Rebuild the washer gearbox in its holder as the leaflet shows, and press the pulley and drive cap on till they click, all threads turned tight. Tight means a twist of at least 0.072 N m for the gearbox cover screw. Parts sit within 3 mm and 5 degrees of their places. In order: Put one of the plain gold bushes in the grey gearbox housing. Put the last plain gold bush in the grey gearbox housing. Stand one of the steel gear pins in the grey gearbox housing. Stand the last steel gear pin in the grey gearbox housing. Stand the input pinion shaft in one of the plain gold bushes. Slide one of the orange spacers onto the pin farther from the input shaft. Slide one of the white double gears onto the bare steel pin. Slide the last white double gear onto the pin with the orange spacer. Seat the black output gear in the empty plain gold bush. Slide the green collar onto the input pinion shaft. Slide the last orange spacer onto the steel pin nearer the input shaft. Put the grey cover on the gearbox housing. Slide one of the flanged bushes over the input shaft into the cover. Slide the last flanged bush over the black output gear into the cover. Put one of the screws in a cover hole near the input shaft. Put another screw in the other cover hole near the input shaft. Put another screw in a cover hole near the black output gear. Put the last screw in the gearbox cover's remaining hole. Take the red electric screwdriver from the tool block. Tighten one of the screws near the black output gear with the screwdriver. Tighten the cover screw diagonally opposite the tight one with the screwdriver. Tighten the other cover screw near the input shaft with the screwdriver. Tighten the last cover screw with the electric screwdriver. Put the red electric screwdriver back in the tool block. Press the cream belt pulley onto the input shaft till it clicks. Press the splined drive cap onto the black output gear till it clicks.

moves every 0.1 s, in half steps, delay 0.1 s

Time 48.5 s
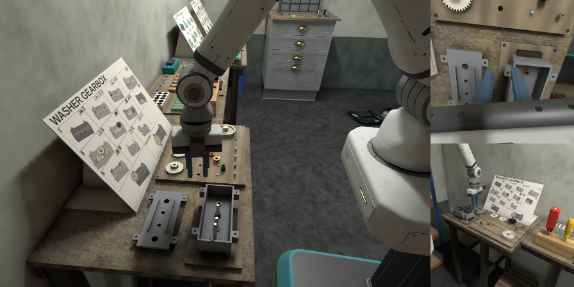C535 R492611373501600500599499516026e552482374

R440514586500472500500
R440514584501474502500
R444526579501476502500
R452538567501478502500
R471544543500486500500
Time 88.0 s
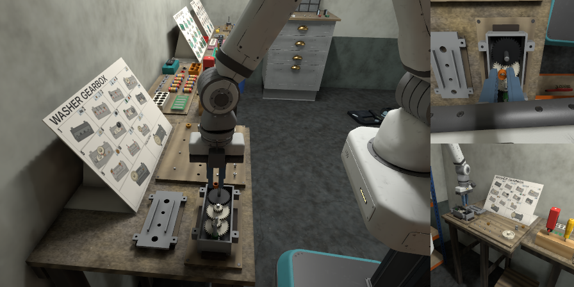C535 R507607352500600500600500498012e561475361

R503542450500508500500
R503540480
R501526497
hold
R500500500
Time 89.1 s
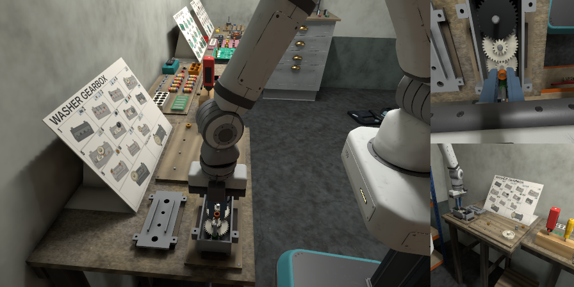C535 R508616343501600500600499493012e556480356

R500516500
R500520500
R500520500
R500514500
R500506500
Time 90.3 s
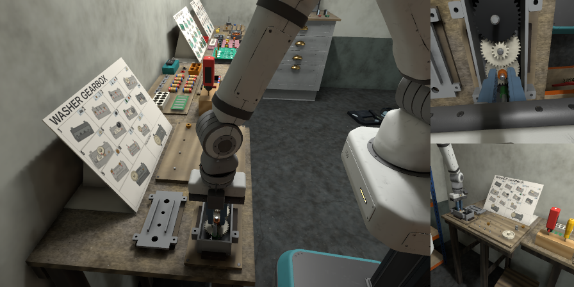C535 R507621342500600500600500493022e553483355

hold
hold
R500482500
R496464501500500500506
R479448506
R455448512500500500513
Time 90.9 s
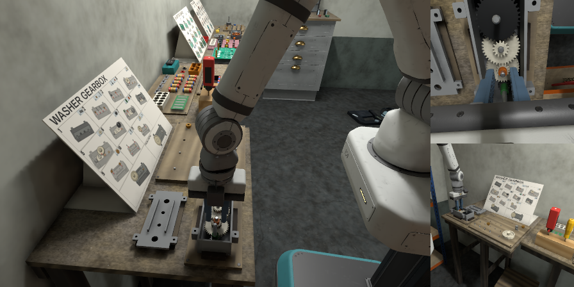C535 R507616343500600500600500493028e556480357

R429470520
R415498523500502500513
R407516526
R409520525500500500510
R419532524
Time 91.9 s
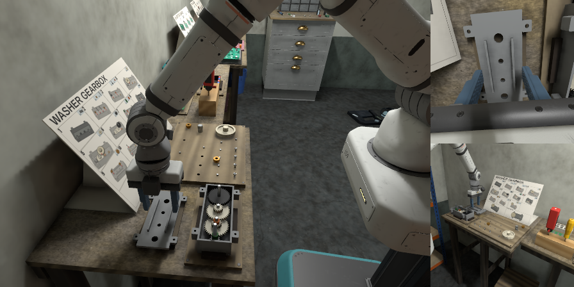C535 R475623351501600500600499492058e538498362

hold
hold
R500506500
R500514500
R500518500
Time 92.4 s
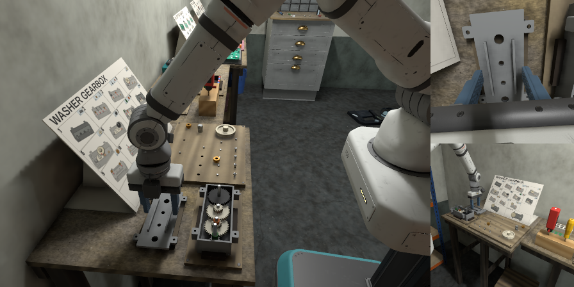C535 R475625351501600500600499492058e538499362

R500516500
R500510500
R500506500
hold
hold
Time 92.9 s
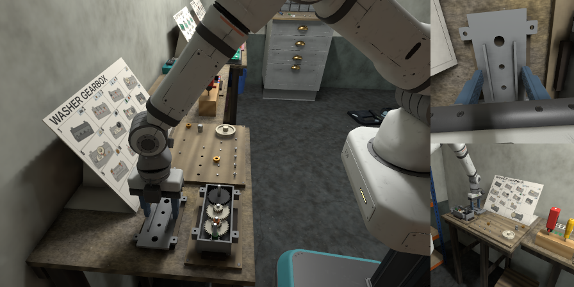C535 R474627351501600500600499492058e537501361

R500498500500500500477
hold
R500500500
hold
hold
hold
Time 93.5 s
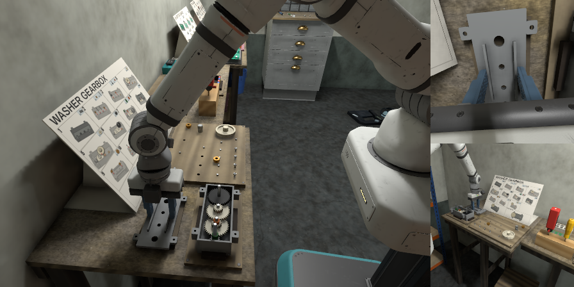C535 R474627351501600500600499492043e537501361

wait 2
R502482499
R504462499
R518436497
R537422497
R561426497
R579440494
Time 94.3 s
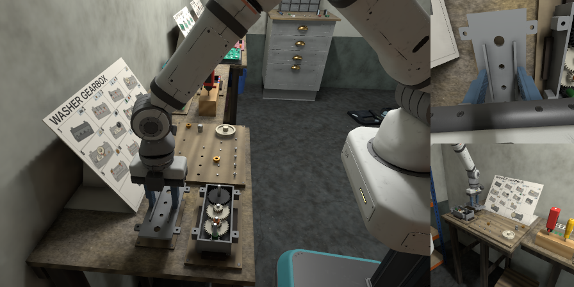C535 R482612351500600500600500492043e547488362

R590452494
R592458494
R592472494
R583488495
R556512496
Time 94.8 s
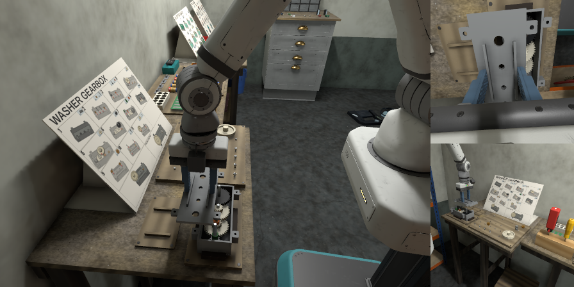C535 R503604349500600500600500492043e563474362

R525526497
R506522500
R500508500
hold
hold
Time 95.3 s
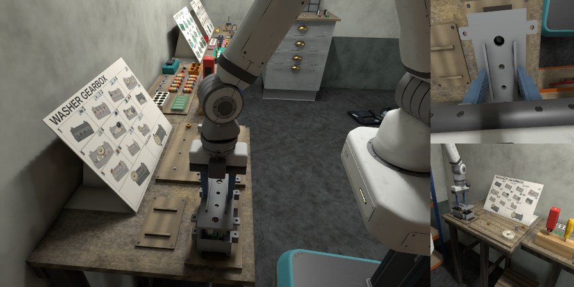C535 R508607349501600500600499492043e562475361

R500504500
R500508500
R500520500
R500532500
R500534500
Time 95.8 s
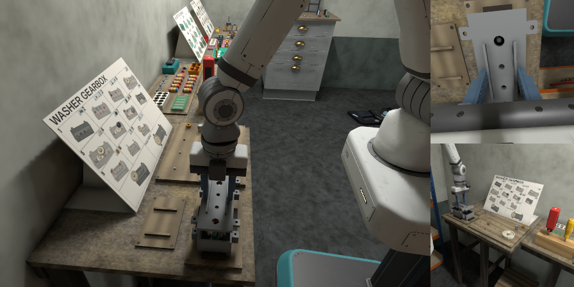C535 R508610349501600500600499492043e559477361

R500528500
R500520500
R500514500
hold
hold
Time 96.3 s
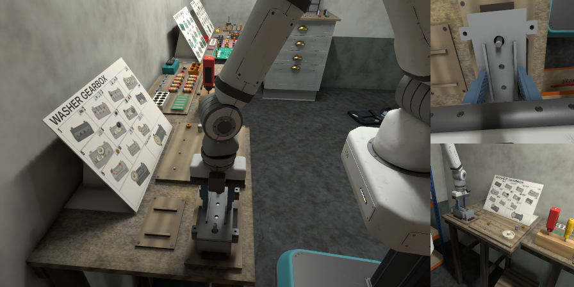C535 R508617349501600500600499492043e556480360

hold
R500500500500500500510
R500500500500500500509
hold
hold
hold
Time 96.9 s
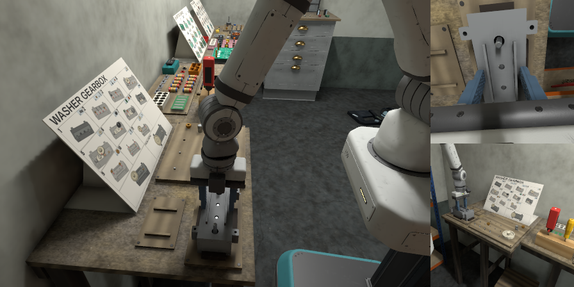C535 R508617349501600500600499492052e556480360

hold
R501480504
R500464513500500500496
R501470549
R500488585500500500492
R499502607
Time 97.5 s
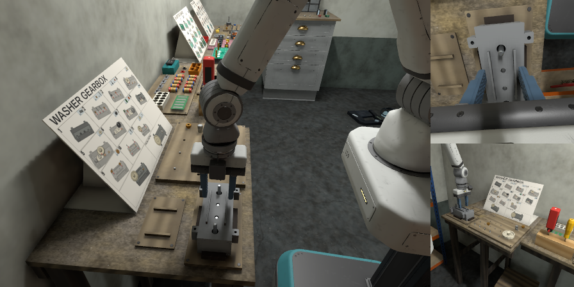C535 R508612361501600500600499492044e559476366

R498506610500500500496
R500508609
R498508610500500500496
R499510611
R498512610502500499497
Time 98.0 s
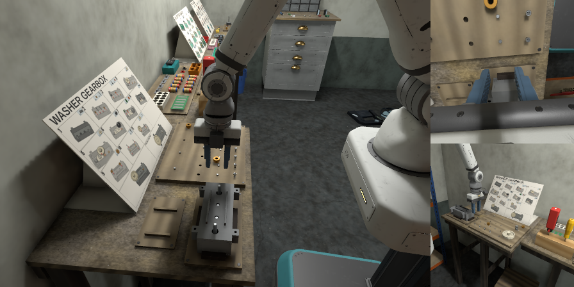C535 R507614387501600499600499492036e557478382

R500522603
R499532590
R501542559
R500540528
R500526506
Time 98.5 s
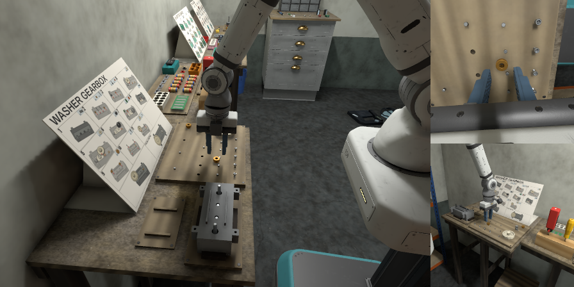C535 R507623406501600499600499492033e553484394

hold
hold
hold
R500506500
R500514500
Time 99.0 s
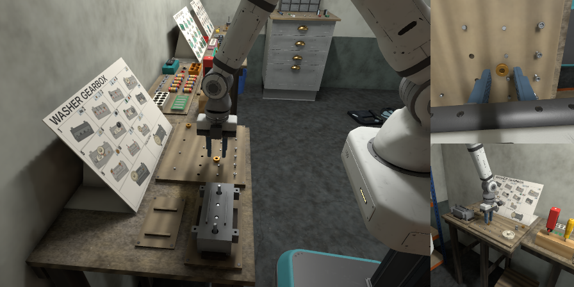C535 R507624406501600500600499492033e552485394

R500518500
R500516500
R500510500
R500504500
hold
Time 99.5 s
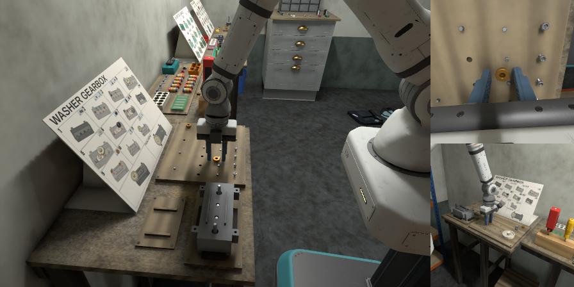C535 R507627406501600500600499492033e550487395

R500500500500500500482
hold
hold
hold
hold
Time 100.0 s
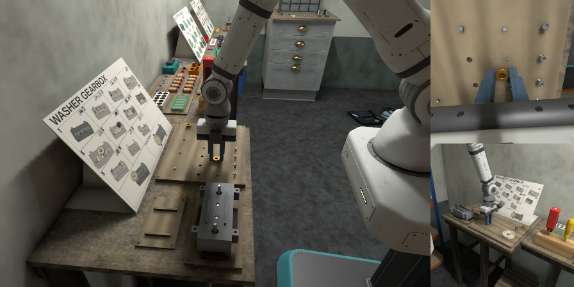C535 R507627406501600500600499492020e549487395

hold
R501480497500500500493
R502458493500500500504
R501436474
R501430451
R497444422
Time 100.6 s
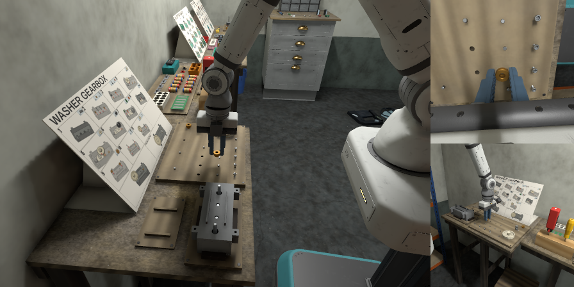C535 R507614399501600500600499492020e556480389

R499464404
R500476396
R499476394
R499476394
R499478394
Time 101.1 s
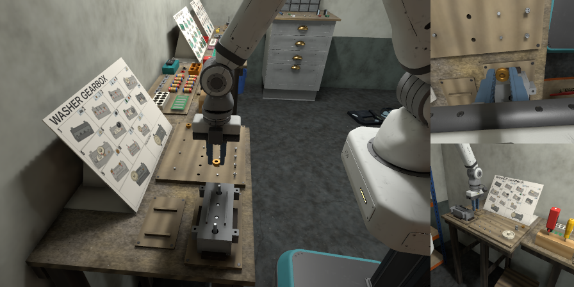C535 R507608374501600501600499492020e561474374

R499480394498500501500
R499478394
R499478394
R499480394
R498492398
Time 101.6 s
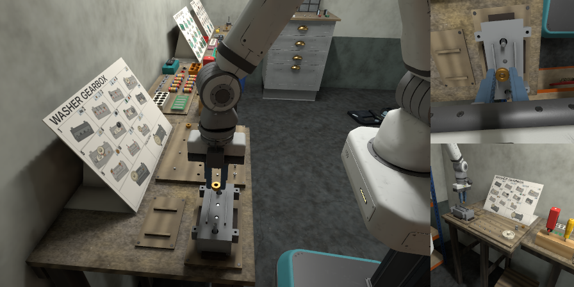C535 R507603347500600500600500492020e565473361

R500506408
R499524441
R498534473
R500524494
hold
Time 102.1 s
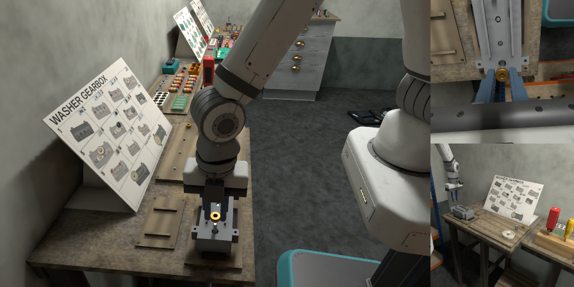C535 R507608333501600500600499492020e561477353

hold
hold
R500504500
R500508500
R501512502
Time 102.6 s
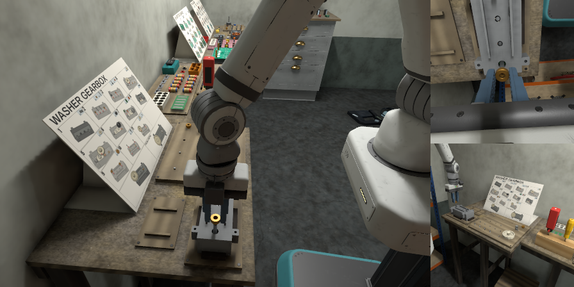C535 R507608333500600500600500492020e561477353

R501516502
R500524500
R500532500
R500532500
R501526502
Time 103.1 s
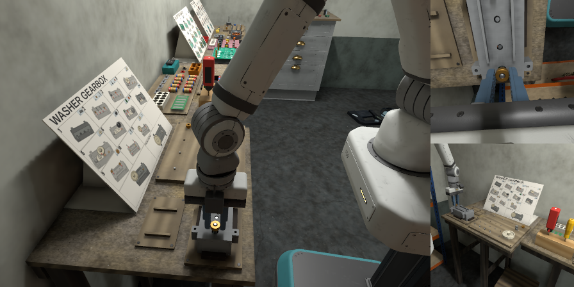C535 R507616333500600500600500492020e557481352

R500512500
hold
hold
R500500500500500500510
R500500500500500500509
hold
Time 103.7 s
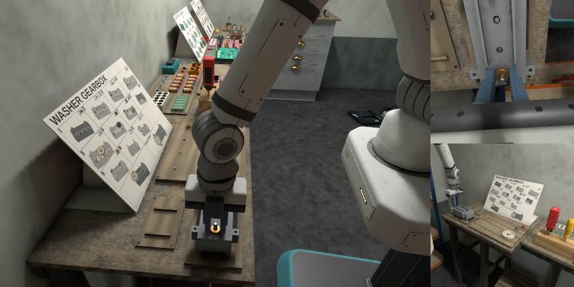C535 R507617333500600500600500492028e556482351

hold
hold
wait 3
R500480500
R500460504
R496444529500506500500
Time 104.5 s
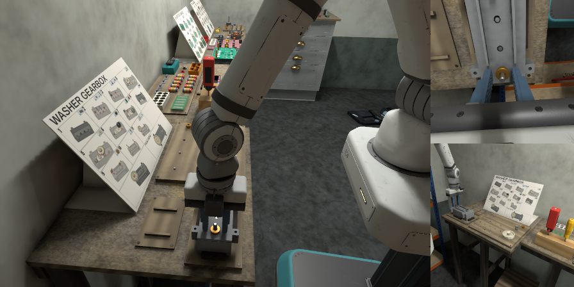C535 R507613334500600500600500492029e558479352

R489442557500510500500
R482462584500514500500
R481488597500518500500
R479504604502520499500
R478506606502520499500
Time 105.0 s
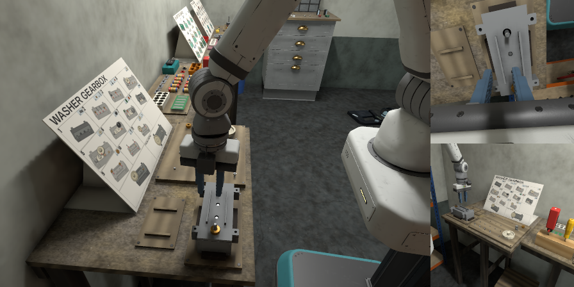C535 R502605355500600500598499479029e560475364

R480504606500520500500
R479504604500520500500
R479504604502518499500
R479504604502518499503
R480506606501518502500
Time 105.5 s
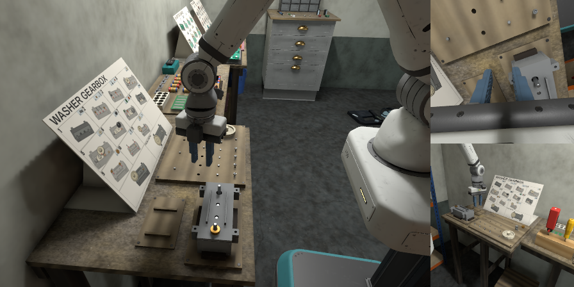C535 R497607382501600499593499462029e557478378

R478506606501520502500
R480504606502520499500
R479504604502520499500
R479504604501518502500
R479506604500518500500
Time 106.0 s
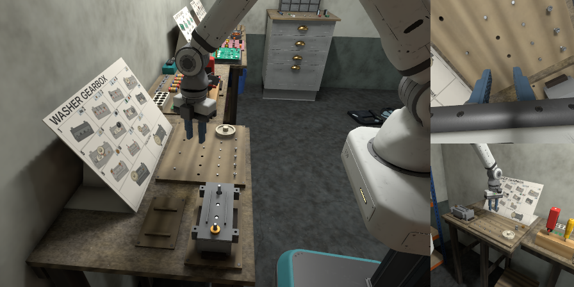C535 R490608412500600499584499445032e553483393

R477504605502520499500
R477504605502520499500
R480504606501518502500
R480506606501518502500
R479508604502520499500
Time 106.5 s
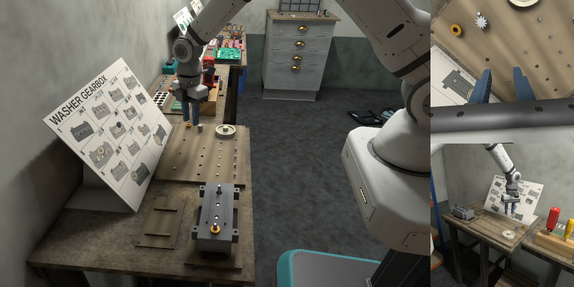C535 R484609440500600499573499431032e550492407

R479514599502520499500
R485536585501516502500
R490560564501510502500
R493562533500506500500
R495548510
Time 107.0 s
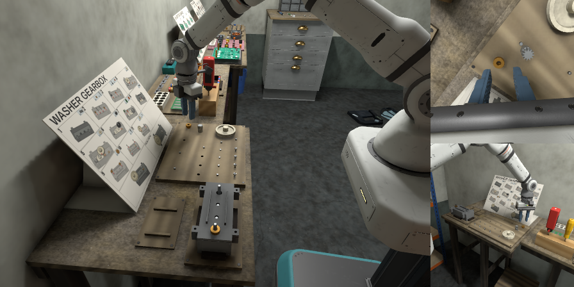C535 R481621456501600499565499424032e545507419

R500526500
hold
hold
hold
R500506500
R498514501
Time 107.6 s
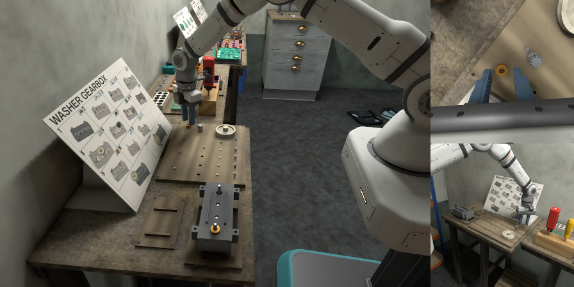C535 R481623456500600499565499424032e544509420

R498518501
R500514500
R502508499
R500504500
R500502500
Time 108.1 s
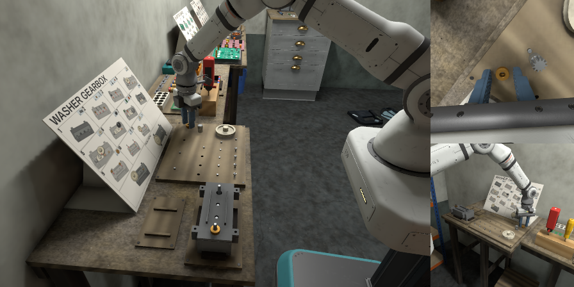C535 R480627456500600499565499424032e543511420

hold
R500500500500500500483
R500500500
hold
hold
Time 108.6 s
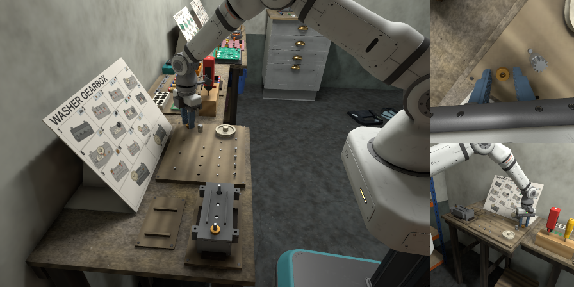C535 R480627456501600499565499424024e543511420

hold
hold
R500500500500500500494
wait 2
R504482492500502500500
R507466478500504500500
R516464445501512502500
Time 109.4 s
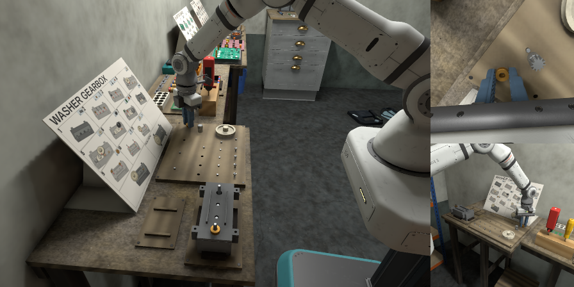C535 R481624454500600499564499423019e544508419

R525474412500520500500
R531478395499524498500
R532480392499526498500
R532480392500526500500
R530480393500526500500
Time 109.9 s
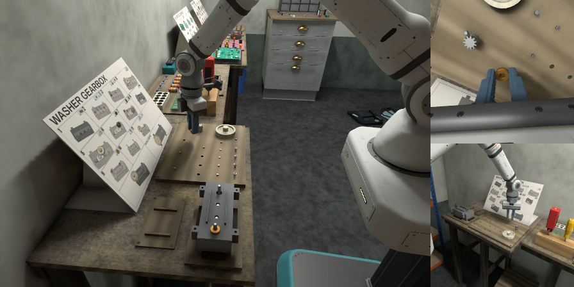C535 R489618426500600500544500410019e548493404

R530478393497524499500
R530480393497524499500
R532480392500526500500
R532480392500526500500
R530478393498524501500
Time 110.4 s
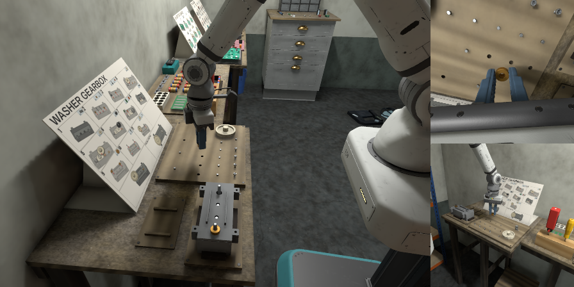C535 R497613400500600501524501403019e554482388

R530480393497524499500
R530480393499526498500
R530480393500526500500
R531480395498524501500
R529482400498524501500
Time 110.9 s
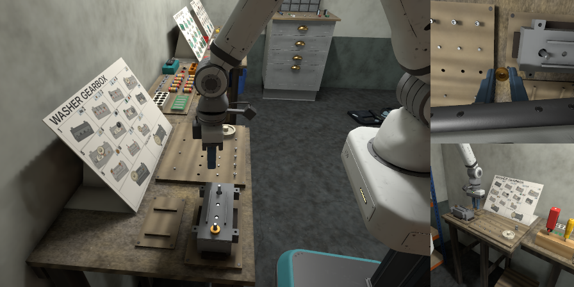C535 R506608373500600501502501400019e561475373

R523494423497518499500
R513504450499512498500
R505508479
hold
R500500500
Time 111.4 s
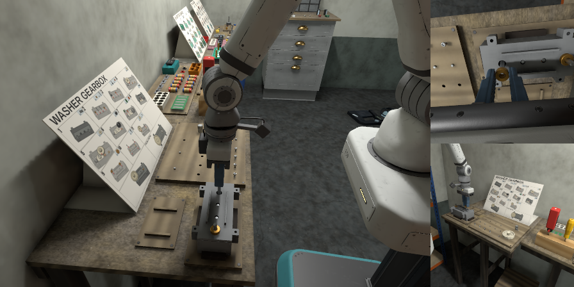C535 R509608361501600500492500400019e562474367

R500498500
hold
R500502500
R501506502
R501512502
R501516502
R500524500
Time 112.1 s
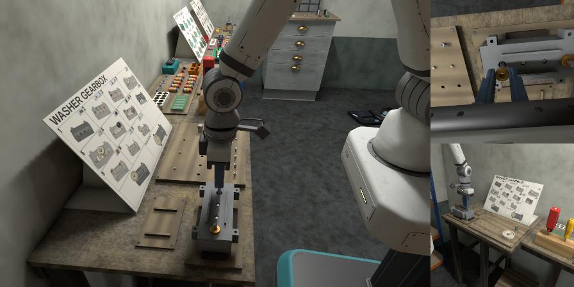C535 R509610361501600500492500400019e561475367

R500532500
R500532500
R500526500
hold
R500504500
